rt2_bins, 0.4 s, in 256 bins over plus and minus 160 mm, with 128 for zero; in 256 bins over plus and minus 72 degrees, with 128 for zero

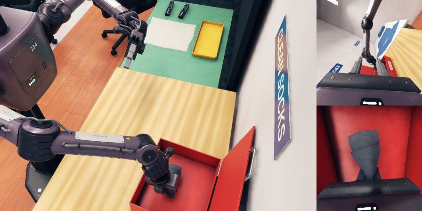R 695 -176 32, 22 8 -97, 97 -7 22, 14. L 439 152 318, 14 -99 0, -31 -5 -95, 40. Base. Camera 755 -529 961, -18 61 -77, 96 28 0

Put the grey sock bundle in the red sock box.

0 127 128 128 128 128 128 236 128 128 128 128 128 128 161 128 128 128
